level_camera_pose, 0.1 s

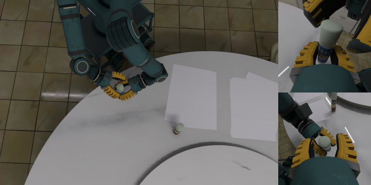R -46 1116 408, 78 58 -24, -29 0 -96, 56. L -48 1180 406, -87 31 -37, -39 0 92, 28. Camera 1277, 3 95 33, 100 -3 0
R488779352578558476471500404056 L488795351413531463461500592028

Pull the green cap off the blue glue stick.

R488779352578558476471500404016 L488795351413531463461500592002
